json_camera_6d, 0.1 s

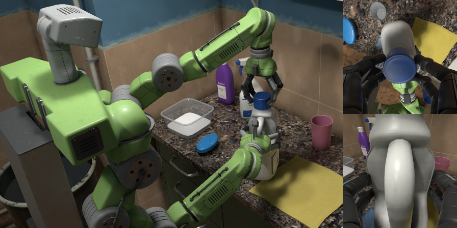R 305 64 1462, 37 -32 87, 93 7 -37, 77, tips 19 -45 146, 18 48 147, -18 51 147, -18 -49 146. L 292 -51 1403, 14 85 50, 83 17 -53, 48, tips 18 32 147, 18 -32 147, -18 -30 147, -18 30 147. Camera 1902, -14 -85 -50
{"right": {"position": [0.305, 0.064, 1.462], "rotation": [-0.062, -0.945, -0.320, 0.925, 0.066, -0.374], "gripper": 0.077, "thumb": [0.019, -0.045, 0.146], "index": [0.018, 0.048, 0.147], "middle": [-0.018, 0.051, 0.147], "ring": [-0.018, -0.049, 0.146]}, "left": {"position": [0.292, -0.051, 1.403], "rotation": [0.535, -0.491, 0.687, 0.833, 0.171, -0.526], "gripper": 0.048, "thumb": [0.018, 0.032, 0.147], "index": [0.018, -0.032, 0.147], "middle": [-0.018, -0.030, 0.147], "ring": [-0.018, 0.030, 0.147]}}

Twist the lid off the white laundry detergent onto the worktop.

{"right": {"position": [0.304, 0.061, 1.460], "rotation": [-0.067, -0.944, -0.322, 0.925, 0.063, -0.375], "gripper": 0.062, "thumb": [0.018, -0.005, 0.135], "index": [0.018, -0.013, 0.124], "middle": [-0.018, -0.011, 0.127], "ring": [-0.018, 0.013, 0.124]}, "left": {"position": [0.291, -0.050, 1.404], "rotation": [0.535, -0.493, 0.686, 0.832, 0.169, -0.528], "gripper": 0.030, "thumb": [0.018, 0.012, 0.140], "index": [0.018, -0.001, 0.135], "middle": [-0.018, -0.002, 0.135], "ring": [-0.018, 0.002, 0.135]}}
